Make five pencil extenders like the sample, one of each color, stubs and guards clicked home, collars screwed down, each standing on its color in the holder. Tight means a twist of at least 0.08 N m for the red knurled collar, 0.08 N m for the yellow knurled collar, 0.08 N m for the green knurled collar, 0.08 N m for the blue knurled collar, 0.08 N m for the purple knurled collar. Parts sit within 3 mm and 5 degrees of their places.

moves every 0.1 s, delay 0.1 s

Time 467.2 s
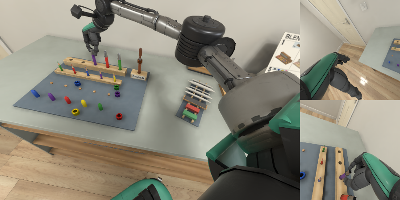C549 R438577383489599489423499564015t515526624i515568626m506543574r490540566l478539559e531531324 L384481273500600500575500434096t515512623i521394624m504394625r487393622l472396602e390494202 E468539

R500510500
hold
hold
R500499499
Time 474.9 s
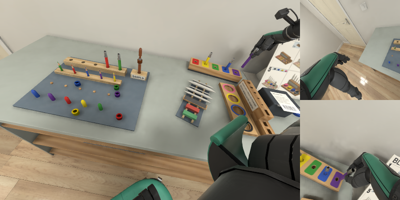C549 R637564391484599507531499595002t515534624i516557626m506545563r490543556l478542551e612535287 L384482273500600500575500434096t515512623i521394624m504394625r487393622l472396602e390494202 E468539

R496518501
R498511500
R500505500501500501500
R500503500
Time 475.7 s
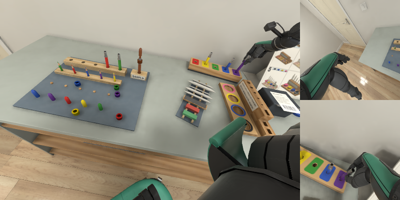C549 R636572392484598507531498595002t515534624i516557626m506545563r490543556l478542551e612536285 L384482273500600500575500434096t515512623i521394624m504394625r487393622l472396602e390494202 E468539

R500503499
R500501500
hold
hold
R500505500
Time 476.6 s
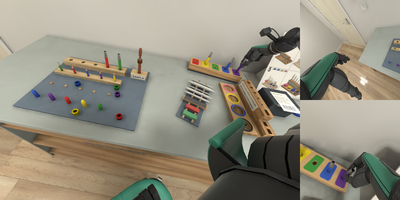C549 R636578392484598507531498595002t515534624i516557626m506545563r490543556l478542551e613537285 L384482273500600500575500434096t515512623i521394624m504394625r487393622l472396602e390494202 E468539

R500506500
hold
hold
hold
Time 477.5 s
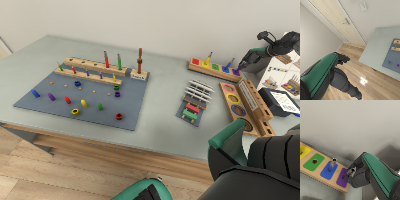C549 R636579392484598508531498595004t515532624i516558626m506545563r490543556l478542551e613537285 L384482273500600500575500434096t515512623i521394624m504394625r487393622l472396602e390494202 E468539

R499485499t500498500i500502500
R495471500500499500500t500494500i499507500m500500502r500499501l500499501
R487461500500497500500t500493500i499509499m500500504r500499502l500500503
R470467498500494500500m500499504r500498506l500499504e499501499
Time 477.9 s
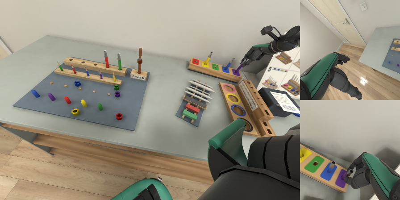C549 R635570392483598508530498595011t515528624i515562626m507545564r490542556l478542551e612536285 L384481273500600500575500434096t515512623i521394624m504394625r487393622l472396602e390494202 E468539

R454480497499492500500t500498500m500499507r500499504l501498506e502505495
R446488496499490500500t500501500i500501500r500498504l501498503e503504494
R444490496500490500500m500501504r500498503l500499502e502502496
R444491496500490500500m500500502r500499503l500500502e501501499
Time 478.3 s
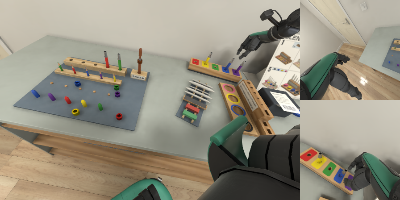C549 R616561391484599505519498598016t515525624i515568625m507544571r490540562l479540557e614537283 L384482273500600500575499434096t515512623i521394624m504394625r487393622l472396602e390494202 E468539

R444491496499490500500m500500502e499499502
R444492496499489500500r500500502e498498505
R444492496500489501500m500500502r500500502
R444493496500490501500r500501501l501499501
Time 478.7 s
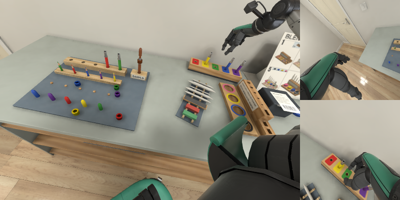C549 R592558389484599503504498600015t515526625i515568625m507544573r490539565l478540559e613537284 L384481273500600500575500434096t515512623i521394624m504394625r487393622l472396602e390494202 E468539

R444493496499490500500r500501501
R444494496499490500500
R444494497500490501500
R444494497500490501500
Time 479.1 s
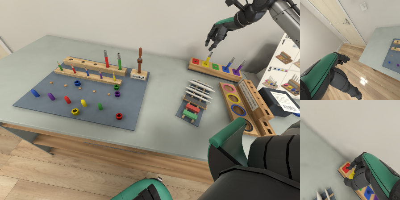C549 R569555387484599500489499599015t515526625i515568625m507544574r490540566l479539560e610534289 L384481273500600500575500434096t515512623i521394624m504394625r487393622l472396602e390494202 E468539

R444494496500490500500
R444495495500490500500
R445496496500490500500
R445496496500490500500
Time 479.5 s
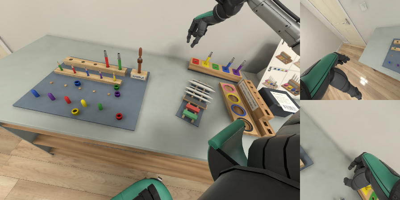C549 R545553385484599497475499597015t515526625i515568625m507544574r490540566l479539560e605530297 L384481273500600500575500434096t515512623i521394624m504394625r487393622l472396602e390494202 E468539

R444497496500490500500e480488522
R444497496500490500500e479486522
R444497496500490501500e476487522
R445499496500490500500e474489522
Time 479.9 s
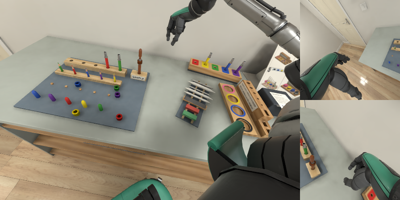C549 R521553384485599495461499592015t515526625i515568625m507544574r490540566l479539560e595526307 L384482274500600500575500434096t515512623i521394624m504394625r487393622l472396602e390495202 E468539

R444500497500490500500e471489522
R444499497500490500500e468490520
R444501496500490500500e467491518
R444502495501490500500
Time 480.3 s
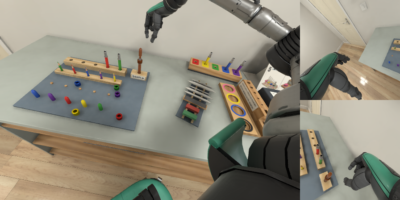C549 R497552382487599492448500585015t515526625i515568625m507544574r490540566l479539560e582521316 L384481273500600500575499434096t515512623i521394624m504394625r487393622l472396602e390494202 E468539

R445504495500490500500
R445507496500490501500
R445510496500490501500
R447516496501490500500e458501510
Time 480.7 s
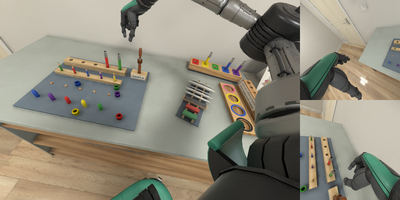C549 R474554381488599490435500576015t515526625i515568625m507544574r490540566l479539560e564520322 L384481273500600500575500434096t515512623i521394624m504394625r487393622l472396602e390494202 E468539

R452521497501491500500
R466524498500491500500
R481523499500491501500
R493515500501494501500
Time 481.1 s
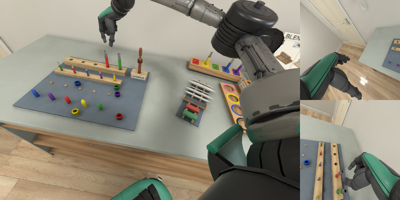C549 R456563379491599488425501566015t515526624i515568625m507544574r490540566l479539560e551523325 L384481273500600500575500434096t515512623i521394624m504394625r487393622l472396602e391494202 E468539

R500506500
hold
hold
R498507501
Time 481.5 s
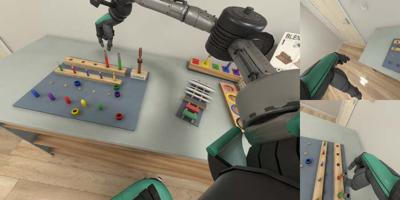C549 R455566379490599489423500564015t515526625i515568625m507544574r490540566l479539560e551524325 L384481273500600500575500434096t515512623i521394624m504394625r487393622l472396602e390494202 E468539

R496516503
R496520502
R498520500500500501500
R500520499
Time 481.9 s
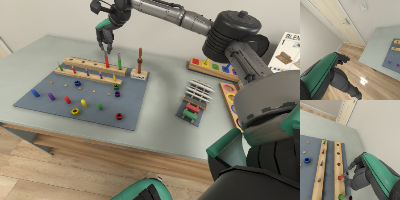C549 R454572380490599488423500564015t515526625i515568625m507544574r490540566l479539560e550527325 L384481273500600500575499434096t515512623i521394624m504394625r487393622l472396602e391494202 E468539

R501519500e501505500
R500515500
R500509500
hold
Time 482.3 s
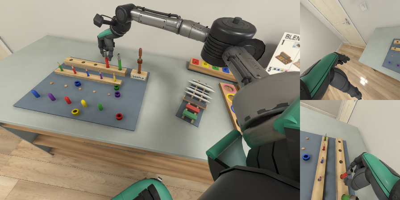C549 R454580380490599488423499564015t515526625i515568625m507544574r490540566l479539560e550530326 L384482273500600500575500434096t515512623i521394624m504394625r487393622l472396602e390495202 E468539

hold
hold
Rt500505500i500495500
hold
Rt500505500i500495500
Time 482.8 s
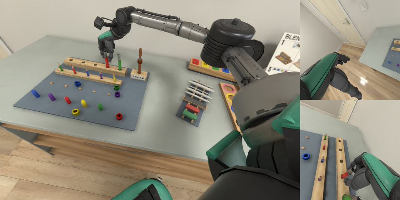C549 R454580380490599488423499564012t515528625i515566625m507544574r490540566l479539560e550530326 L384482273500600500575500434096t515512623i521394624m504394625r487393622l472396602e390495202 E468539

Rt500505500i500495500
Rt500505500i500495500
Rt500505500i501495500
Rt500505500i501494500
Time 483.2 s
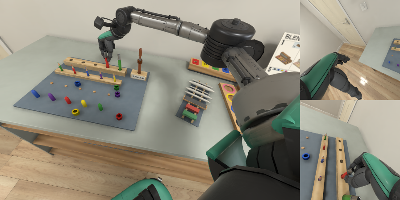C549 R454580380490599488423499564004t515534625i515560626m507544574r490540566l479539560e550530326 L384482273500600500575500434096t515512623i521394624m504394625r487393622l472396602e390495202 E468539

Rt500503499i500496499
Rt501507497i501493497m500500498r500500498l500500498
Rt501510496i502490496m500500497r500500497
Rl501500497
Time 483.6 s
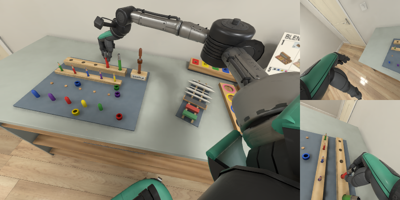C549 R454580380490599488423499564002t515534624i516558625m507544573r490540565l479539559e550530326 L384482273500600500575500434096t515512623i521394624m504394625r487393622l472396602e390495202 E468539

R499500499t501511497m500500497r500500497
Ri501490497m500500497r500500497l501501497
Rm500500497
Rt501510497m500500497r500500497l500500498
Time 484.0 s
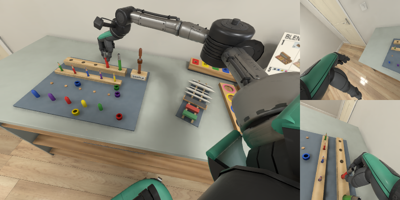C549 R454580380490599488423499564001t515535624i516558626m507544569r490540561l479540555e550530326 L384482273500600500575500434096t515512623i521394624m504394625r487393622l472396602e390495202 E468539

Rm500500497r500500497l500500498
hold
R501498500m500500497r500501498l500501498
R501494500
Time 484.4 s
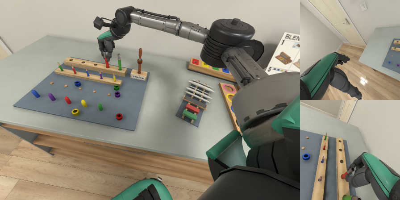C549 R454580380490599488423499564001t515535624i516558626m507544566r491540559l479540553e550530326 L384482273500600500575500434096t515512623i521394624m504394625r487393622l472396602e390495202 E468539

R501480500500501500500
R501461500500504500500m500501498r499501499l500501499
R505448502500507500500e504477497
R513445503500509500500e507475497
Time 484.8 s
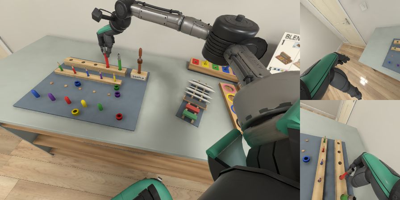C549 R454569380489599489425499567002t515535624i516558626m507545564r490541557l479541552e551524325 L384482273500600500575499434096t515512623i521394624m504394625r487393622l472396602e390494201 E468539

R522449505500511500500r500501499e515478495
R531455507500512500500e521481494
R539462508500512500500
R545469509499512500500
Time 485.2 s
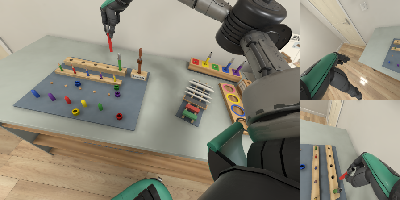C549 R465549382487599491437499578002t515535624i516558626m507545563r490542556l478541551e559516323 L384481273500600500575499434096t515512623i521394624m504394625r487393622l472396602e390494202 E468539

R548475510499512500500
R551481511500512500500
R552486511500512500500e530498490
R553490512500512499500e528498489
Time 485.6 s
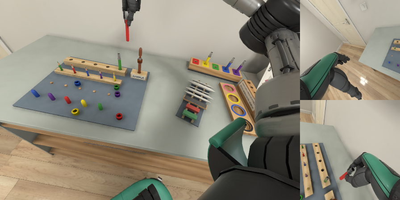C549 R485539387485599493452499588002t515535624i516558626m507545563r490542556l478541551e572515319 L384481273500600500575499434096t515512623i521394624m504394625r487393622l472396602e390494202 E468539

R554492512500512499500
R555496511500512500500
R555497511499512500500
R554499512499512499500
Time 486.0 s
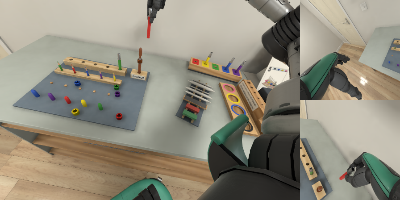C549 R508537392484599496468499595002t515535624i516558626m507545563r490542556l478541551e584517314 L384481273500600500575499434096t515512623i521394624m504394625r487393622l472396602e390494202 E468539

R554501512500512499500
R554503511500512500500
R554504511500512500500e518506488
R554506511500512499500e516504488
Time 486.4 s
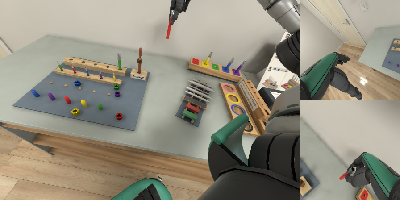C549 R531537397483599498486499599002t515535624i516558626m507545563r490542556l478541551e592521309 L384481273500600500575500434096t515512623i521394624m504394625r487393622l472396602e390494202 E468539

R554506511500512499500
R554508511500512500500
R553509512500512500500
R553510512500512499500
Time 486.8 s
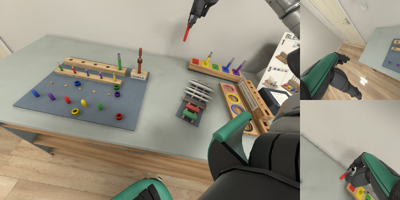C549 R554540402483599501503499600002t515535624i516558626m507545563r490542556l478541551e598524305 L384481273500600500575500434096t515512623i521394624m504394625r487393622l472396602e390494202 E468539

R553511511500512499500
R553513510501512500500
R546513509501512500500
R536512507500512500500
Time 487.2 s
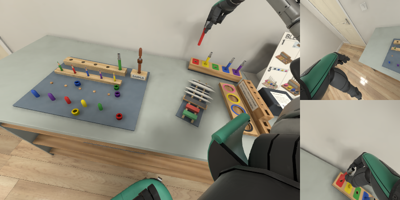C549 R576546407483599504521499598002t515535624i516558626m507545563r490542556l478541551e600526302 L384481273500600500575500434096t515512623i521394624m504394625r487393622l472396602e390494202 E468539

R522508505500509499500
R509504502
hold
hold
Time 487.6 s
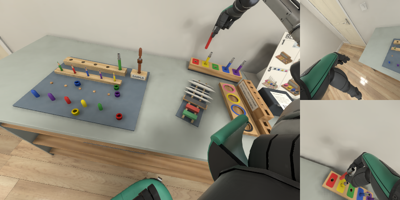C549 R584549408484599506530499595002t515535624i516558626m507545563r490542556l478541551e601527302 L384481273500600500575500434096t515512623i521394624m504394625r487393622l472396602e390494202 E468539

hold
R497511501
R493523501501500500500t503510497r500501499
R491530501
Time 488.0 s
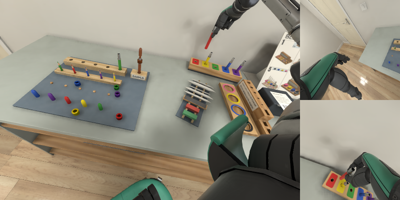C549 R583552409485599506530499595002t515535624i516558626m507545563r490542556l478541551e601528302 L384481273500600500575500434096t515512623i521394624m504394625r487393622l472396602e390494202 E468539

R491530501501500500500
R491529501501500500500
R493527500t501510497
R496519500501500501500
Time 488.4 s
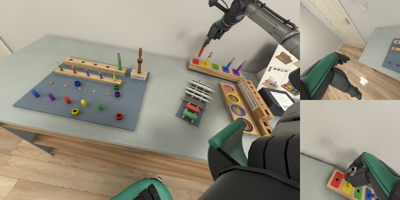C549 R579564409485599507531498595002t516535624i516558626m507545563r490543556l478541551e602530300 L384481273500600500575500434096t515512623i521394624m504394625r487393622l472396602e390494202 E468539

R499511500
R499506500501500500500
R500504500
R501504500
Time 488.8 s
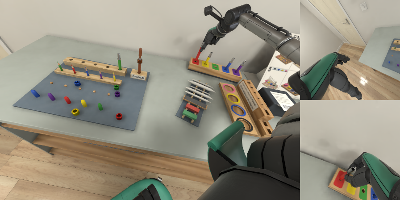C549 R579569410484598508531497595002t516535624i516558626m507545563r490543556l478541551e603531300 L384481273500600500575500434096t515512623i521394624m504394625r487393622l472396602e390494202 E468539

R501504500t500510497i502489496
R500505500
R500505500
R500504500
